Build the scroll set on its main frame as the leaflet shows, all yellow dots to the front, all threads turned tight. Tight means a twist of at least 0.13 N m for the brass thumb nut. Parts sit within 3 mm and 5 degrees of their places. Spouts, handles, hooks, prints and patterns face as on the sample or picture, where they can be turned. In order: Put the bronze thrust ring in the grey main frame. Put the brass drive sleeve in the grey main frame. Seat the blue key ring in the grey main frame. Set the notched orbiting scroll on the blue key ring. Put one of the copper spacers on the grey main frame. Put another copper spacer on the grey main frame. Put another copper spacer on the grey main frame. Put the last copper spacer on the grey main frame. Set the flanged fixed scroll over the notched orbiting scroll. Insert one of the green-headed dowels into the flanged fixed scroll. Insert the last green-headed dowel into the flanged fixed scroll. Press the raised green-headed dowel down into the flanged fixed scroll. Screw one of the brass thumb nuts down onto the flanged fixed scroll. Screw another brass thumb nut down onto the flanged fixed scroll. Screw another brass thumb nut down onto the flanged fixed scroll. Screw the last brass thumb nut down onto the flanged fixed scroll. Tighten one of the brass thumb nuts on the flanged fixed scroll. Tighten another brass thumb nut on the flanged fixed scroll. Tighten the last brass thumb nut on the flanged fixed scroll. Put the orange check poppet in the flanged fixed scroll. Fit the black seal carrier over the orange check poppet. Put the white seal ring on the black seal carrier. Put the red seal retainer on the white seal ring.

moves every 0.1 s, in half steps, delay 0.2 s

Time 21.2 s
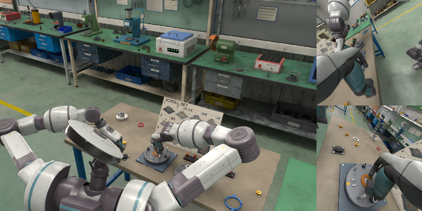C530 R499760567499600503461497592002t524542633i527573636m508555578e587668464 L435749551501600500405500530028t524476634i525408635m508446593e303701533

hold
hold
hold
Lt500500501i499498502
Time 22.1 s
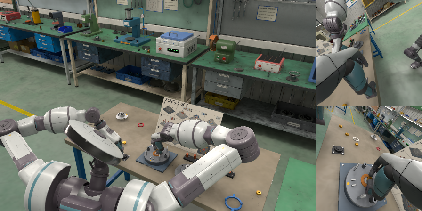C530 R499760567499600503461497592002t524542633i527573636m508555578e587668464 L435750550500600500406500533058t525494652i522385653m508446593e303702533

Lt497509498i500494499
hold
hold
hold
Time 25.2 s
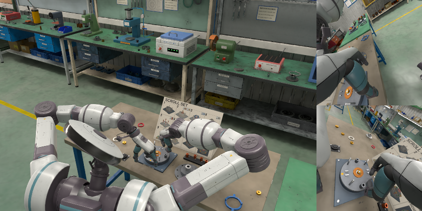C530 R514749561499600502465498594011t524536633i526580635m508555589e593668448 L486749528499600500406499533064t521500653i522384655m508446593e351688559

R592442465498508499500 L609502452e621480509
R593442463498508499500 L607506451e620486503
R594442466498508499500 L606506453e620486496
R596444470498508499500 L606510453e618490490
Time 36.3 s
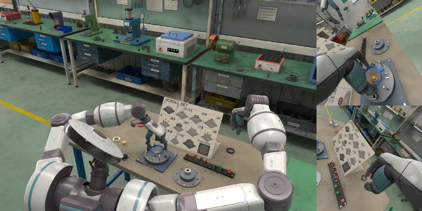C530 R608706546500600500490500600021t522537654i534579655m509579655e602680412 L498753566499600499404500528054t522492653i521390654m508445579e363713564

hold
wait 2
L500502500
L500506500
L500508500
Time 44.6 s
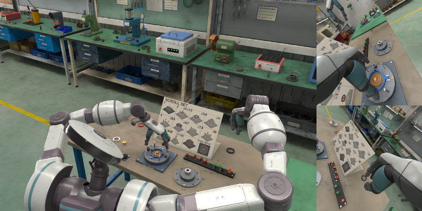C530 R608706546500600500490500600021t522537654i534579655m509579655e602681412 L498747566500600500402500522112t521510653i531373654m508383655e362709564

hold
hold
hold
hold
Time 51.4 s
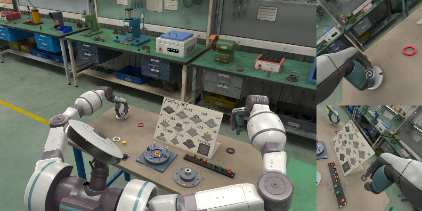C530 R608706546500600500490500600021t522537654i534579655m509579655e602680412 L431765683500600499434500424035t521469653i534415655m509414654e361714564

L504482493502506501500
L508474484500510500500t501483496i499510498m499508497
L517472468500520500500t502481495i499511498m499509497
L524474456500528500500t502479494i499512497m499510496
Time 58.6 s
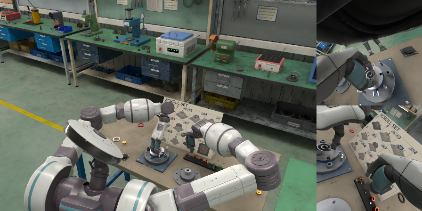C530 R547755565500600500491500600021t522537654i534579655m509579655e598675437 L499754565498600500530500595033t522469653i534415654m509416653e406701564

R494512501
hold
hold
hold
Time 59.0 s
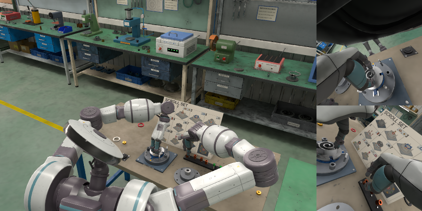C530 R545758565500600501491499600021t522537654i534579655m509579655e598676439 L499754565498600500530500595033t522469653i534415654m509416653e406701564

R502504501 L500502500t500490498i499506499m500504500
R502510501 L498500499t499500500i500501500m500501500
R502520501 Lt500501500i500499500m500499500
R502524501500498500500
R502522501 Lt501500500i500499500m500499500
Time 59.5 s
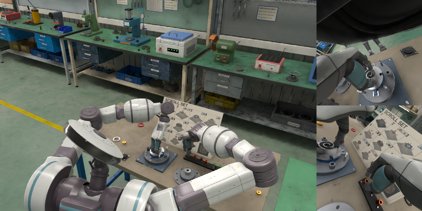C530 R545759565500600501491499600021t522537654i534579655m509579655e598676439 L499754565498600500530500595035t521470653i534415655m509416654e406701564

R500514500 Li500499500m500499500
R500508500 L500496500t500504500i500495500m500495500
L500494500t500505500i500494500m500493501
L500486500i500496500
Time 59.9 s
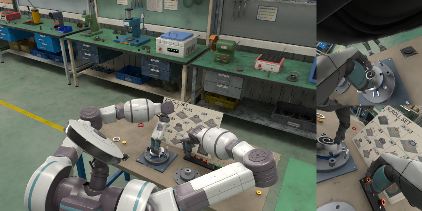C530 R546763566500600501490499599021t522537654i534579655m509579655e598677440 L499754565498600501530500595038t522472653i534413655m509414654e406701564

L500480500t500502500m500498501
L500476500e501484498
L500480500e501484498
hold
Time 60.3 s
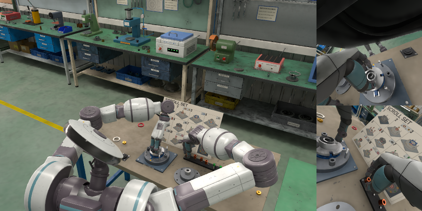C530 R546764566500600501490499599021t522537654i534579655m509579655e598677440 L499751565498600501530500595048t521476653i534408655m509408655e406700564

Lt500499500
hold
hold
L500488500t500496500i500504500m500504500
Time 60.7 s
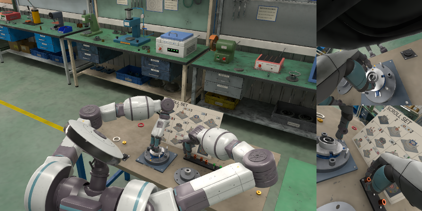C530 R546764566500600501490499599021t522537654i534579655m509579655e598677440 L499749565498600501530500595047t522476653i534408655m509408655e406698564

L497476501500498500500t500495500i500505500m500505500
L487466506500494500500t500495500i500505500m500505500
L474466512500486500500t500496500i500505500m500505500e467482503
L454478521500478500500t500496500i500504500e442484507
L440492529500470500500t500493499i499504499m500504499e422494509
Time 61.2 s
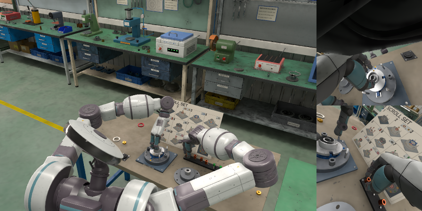C530 R546764566499600501490499599021t522537654i534579655m509579655e598677440 L498745565498600501529500596038t522471653i534413655m509413655e405697564

L431504533500464500500t499500500i500501500m501501500e406504508
L428508533501462498500t500498500i500502500m500502500e398508506
L425510534499464497500t500502500i500499500m500499500e400506502
L426510532498464499500
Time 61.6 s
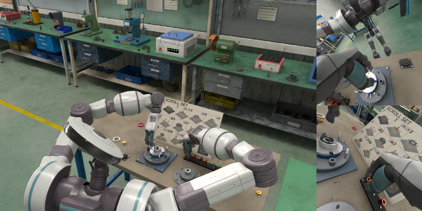C530 R546764566500600501490499599021t522537654i534579655m509579655e598677440 L485743571498600501506499600029t521467653i534417654m509417654e385695565

L428506533498462499500t500501500i500499500
L426512532500462500500e407508490
R500500500e500502500 L425510534500462500500e406504485
L425510534500464500500e410504482
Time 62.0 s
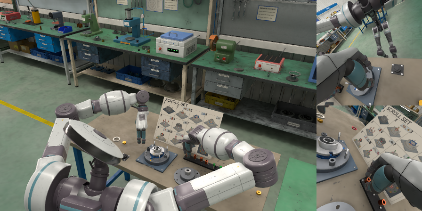C530 R546764566499600501490499599021t522537654i534579655m509579655e598677440 L470745577498600500480499598031t521468653i534416654m509416654e366697564

L426518532500464500500e409516480
L430518534501464498500e410512475
L428526533501462498500e417512475
L427524535498462499500e419510471
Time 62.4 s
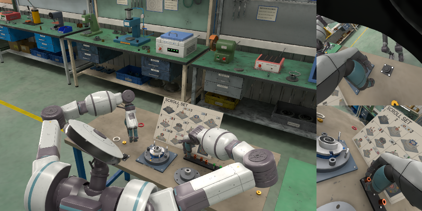C530 R546764566499600501490499599021t522537654i534579655m509579655e598677440 L457747583498600500458499591031t521468653i534417654m509416654e352698561

L426524532498462499500
L426530532500464500500
L427526535501464498500
L428526533501464498500e430512464
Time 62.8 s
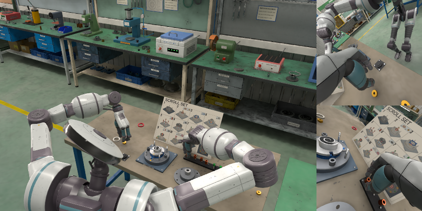C530 R546764565499600501490499599021t522537654i534579655m509579655e598677440 L440753591499600499433500574031t521468653i534417654m509416654e331702553

L426528532500462500500e431506460
L429526532500464500500e439508462
L438526528500468500500e446512465
L449532523500474500500e458514472
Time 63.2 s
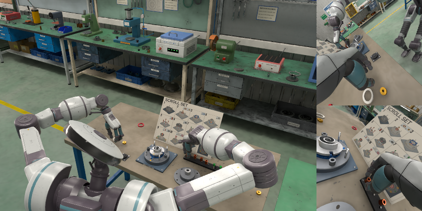C530 R546764565499600501490499599021t522537654i534579655m509579655e598678440 L427758596499600499418500557031t521468653i534417654m509416654e321704548

L470524514500484500500e475506483
L484516507502492501500
L496508502
hold
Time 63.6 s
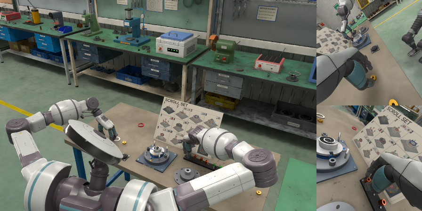C530 R545764566500600501490499599021t522537654i534579655m509579655e598677440 L416763601500600499409500541031t521468653i534417654m509416654e312706542

hold
hold
Rt500504500i500495500m500496500
Rt500506500i500494500m500495500
Ri500494500m500495500
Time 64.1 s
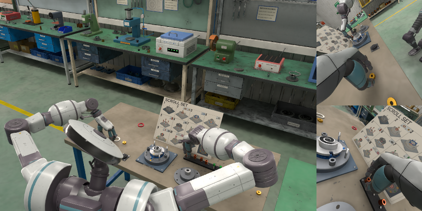C530 R546764566500600501490499599021t522537654i534579655m509579655e598677440 L416764601499600500408499540031t521468653i534417654m509416654e312706541

Rt500505500i500493500m500494500
Rt500505500i500493500m500495500
Rt500500499i500498499m500494499
Rm500494500
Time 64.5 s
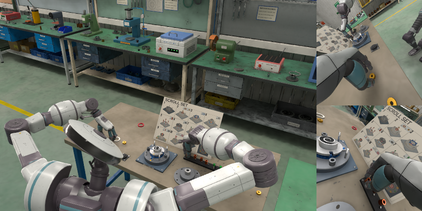C530 R546764566500600501490499599008t521543654i534571656m509571655e598677440 L416764601499600500408499540031t521468653i534417654m509416654e312706541

Rt500505498i499495498m500499499
Rt501510498i499493499m500499499
Ri499494499m500501499
R500498500m500499499
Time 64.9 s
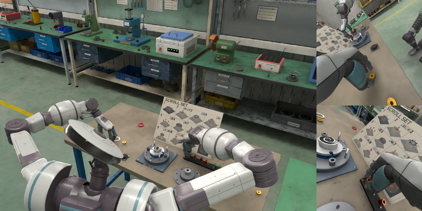C530 R546764566500600501490499599006t521543653i534569655m509569655e598677440 L416764601499600500408499540031t521468653i534417654m509416654e312706541

R500494500t501507499m500498499
R500484500
R500468500
R492452502
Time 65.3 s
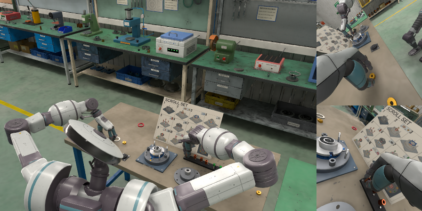C530 R546762566499600501490499599005t521544654i534569655m509570655e598677440 L416764601499600500408499540031t521468653i534417654m509416654e312706541

R476440504
R454440507
R431442509e481464528
R413452512e474460543
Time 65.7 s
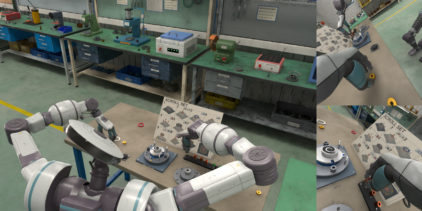C530 R541752566499600501490499599005t521544654i534569655m509570655e596672440 L416764601499600500408499540031t521468653i534417654m509416654e312706541

R402460515e468456553
R406472512
R418486511
R444498508t502508498m500497499
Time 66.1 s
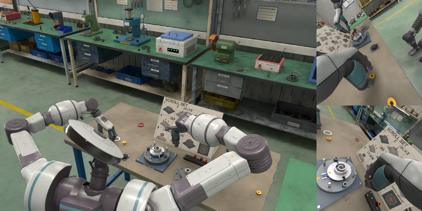C530 R522743569500600501490499599005t521544654i534569655m509570655e590663450 L416764601499600500408499540031t521468653i534417654m509416654e312706541

R469506505t502507498
R487506502
R497504501
hold
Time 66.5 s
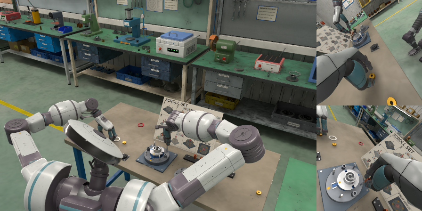C530 R514743569500600500490500599005t521544654i534569655m509570655e587660455 L416764601499600500408499540031t521468653i534417654m509416654e312706541

hold
R502494497 L506494499t500502500i500498500m500498500
R506488494 L517488496498502499500t500506500i500494500m500494500
R520482482 L540478492500508500500t500509500i500491500m500491500
R535480470 L561472488500512500500t500509500i500491500m500492500
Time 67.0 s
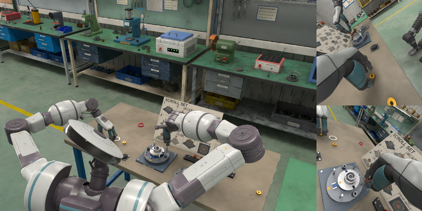C530 R514743569499600501490499599005t521544654i534569655m509570655e587660454 L417764601499600500408499540033t521468653i534416654m509415654e312706542

R553482455 L584468481500516500500m500495500e557484537
R563486447 L597468480500516500500i500498500e568482542
R565490444 L602468478500518500500e575480542
R560490448 L602468478500518500500e579480539
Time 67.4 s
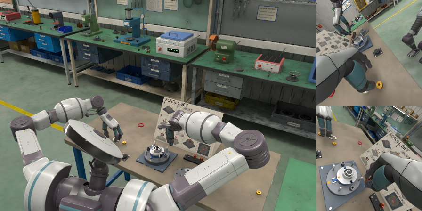C530 R521740564500600501490499599005t521544654i534569655m509570655e591662446 L427759599500600499411500546051t521477653i534406655m509407654e319704547

R545490462t502508498e521526443 L600468479501518498500e581480536
R528498473e515528464 L599474476501518498500e581488536
R515500488t502507498 L598476471500518500500e580490530
Re500502496 L596476462498518499500e580486526
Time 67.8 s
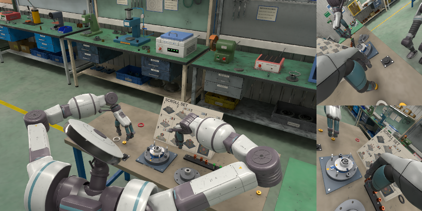C530 R533738553499600501490499599005t521544654i534569655m509570655e598670429 L451752594500600500419500559052t521478653i534406655m509406654e339700557

L590486449498518499500e575492523
R499496502500502500500 L587484443501518498500e571486518
L585492435501520498500e568494516
L586490436501520498500e573494514
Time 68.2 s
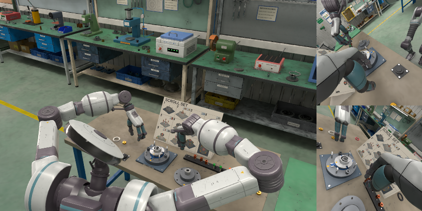C530 R535737553499600501490499599005t521544654i534569655m509570655e598670428 L468747588500600499426500567052t521478653i534406655m509406654e351697561

L586492436500518500500e579494513
L584490439500518500500e575490508
L571502445498516499500e570500508
L557504457499512497500e555504506
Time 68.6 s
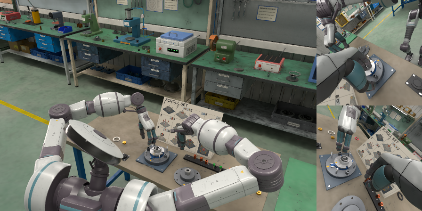C530 R535737553499600500491500600005t521544654i534569655m509570655e598670429 L488745573500600500437500578052t521478653i534406655m509406654e370695564

L535508474498508499500e536506503
L517508487
hold
hold
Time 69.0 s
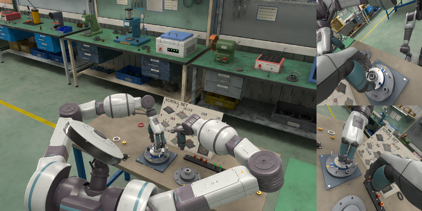C530 R535738552499600500491500600005t521544654i534569655m509570655e598670428 L498746566500600499443500582052t521478653i534406655m509406654e378696565

hold
L500500500
hold
L500502500
L500506500
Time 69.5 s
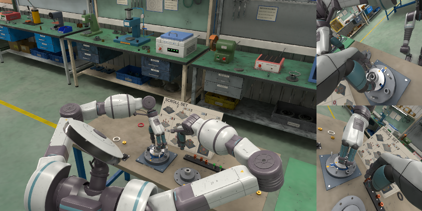C530 R535738552499600500491499600005t521544654i534569655m509570655e598670428 L498747566500600499444501583052t521478653i534406655m509406654e379696565

L500512500502500501500
L501520498
L501524498
L500526500
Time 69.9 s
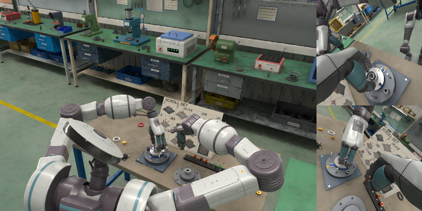C530 R534738552499600500491499600005t521544654i534569655m509570655e598670428 L498749565500600500444500583052t521478653i534406655m509406654e379697565

L499522502
L500516500
L500508500
hold
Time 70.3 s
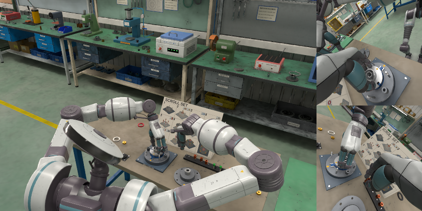C530 R534738552499600500491499600005t521544654i534569655m509570655e598670428 L498753565500600500444500583052t521478653i534406655m509406654e379700566

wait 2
Lt500496500i500503500m500503500
Lt500494500i500505500m500505500
hold
Lt500496500i500505500m500505500
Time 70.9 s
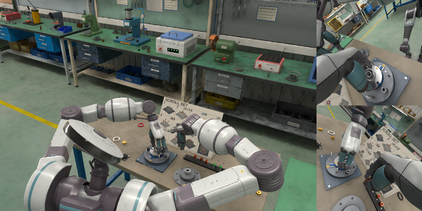C530 R534738552499600500491499600005t521544654i534569655m509570655e598670428 L498754565500600500444500583047t521475653i534409655m509409654e379700566

Lt500497500i500505500m500499500
Lt500502500i500505500m500499500
Lt500501500i499500500m500501500
Lt500495499i500502499m500504499
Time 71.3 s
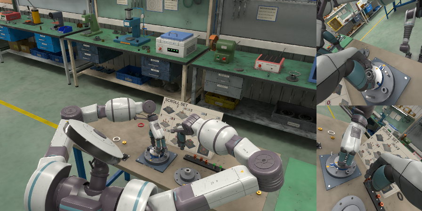C530 R535738552499600500491499600005t521544654i534569655m509570655e598670428 L498754565500600500444500583041t521473653i534413655m509410655e379700566

Lt501489499i499504499m500506499
Lt501485498i500506499m500507498
Li499506499
L500500500500502500500t501486497i499507499m500508498
L500500500500504500500e503492499
L501500498500504500500i499508498e503494499
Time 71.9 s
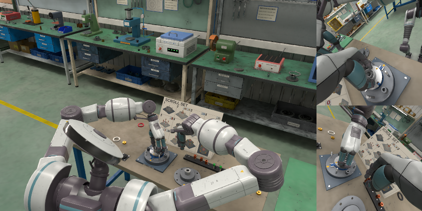C530 R534738552499600500491499600005t521544654i534569655m509570655e598670428 L498754565500600500444500583038t521471653i534414654m509412654e379700566

L501500498502504501500
L501502498503504502500
L501502498505502503500
L502502497507500504500
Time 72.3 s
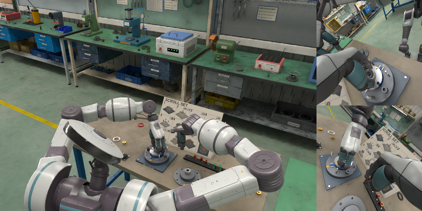C530 R534738552499600500491499600005t521544654i534569655m509570655e598670428 L498754565499600500446499584038t522471653i533415654m509412654e380699566

L502504497509500505500
L502504497509500505500
L502504497507500507500
L501506498506500506500t499485497i500506499m500506499
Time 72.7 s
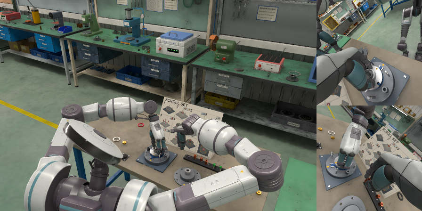C530 R534738552499600500491499600005t521544654i534569655m509570655e598670428 L498754565497600505447494584038t522472653i533415654m509413654e381697565

hold
L500506500
hold
hold
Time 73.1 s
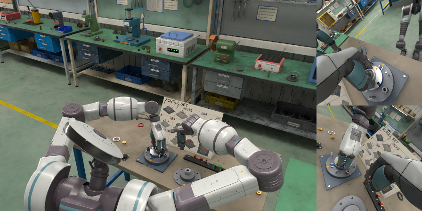C530 R534738552499600501491499600005t521544654i534569655m509570655e598670428 L499754565495600508447491584038t522473653i534416654m509414653e382696565

L500502500502500501500t500478495i499507499m500507499
L500496500t500477494i498508498m500508498
L500494500500500500500
L500494500
L500494500
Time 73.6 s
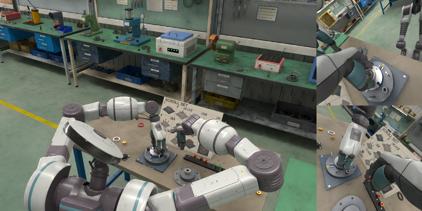C530 R534738552499600500491499600005t521544654i534569655m509570655e598670428 L499753565495600508446490584037t522472653i534416654m509413654e382696565

L500492500
hold
Rt503508498i499496499
hold
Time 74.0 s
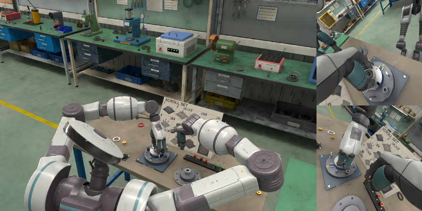C530 R535738553499600500491499600005t521544654i534569655m509570655e598670428 L499753565495600508446491584037t521471653i534415654m509412654e382695565

hold
hold
hold
L498498499499498502500
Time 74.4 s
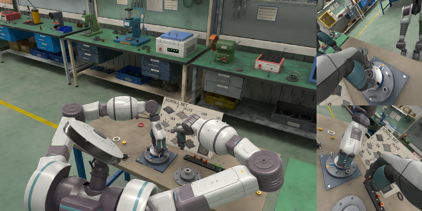C530 R535738553499600500491499600005t523544654i535570656m509570655e598670428 L499753565495600508446491584037t521471653i534415654m509412654e382695565

Li499510498m499511497
L500500500
Rt501507498i499494498 L500502500
L500506500
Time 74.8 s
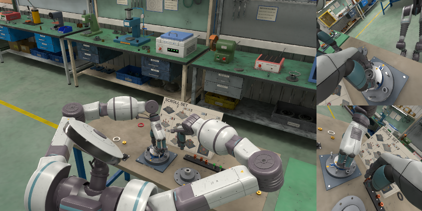C530 R535738552499600500491499600005t523544654i535570656m509570655e598670428 L498753565494600507446491584037t521470653i534415655m509412655e382695565

L500506500e498494499
L501504498e503494499
L499500497
hold
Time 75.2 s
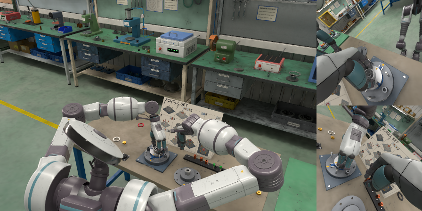C530 R534738553499600500491499600005t522544654i535570656m509570655e598670428 L498754565494600507446491584037t521470653i534415655m508412655e382696565

hold
hold
Lt501485497i499508498m500509498
L500498500t500495499i500503499m500503499
Lt500501500i500499500m500499500
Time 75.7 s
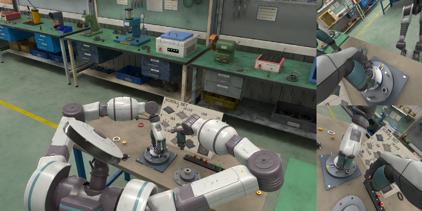C530 R535738552499600500491499600005t522544654i535570656m509570655e598670428 L498754565494600507446491584037t521470653i534415655m508412655e382695565

hold
Li500499500m500499500
Lt500500499i500499500m500499500
L500496500t500502500i500497500m500497500
L500494500t500503500i500496500m500496500
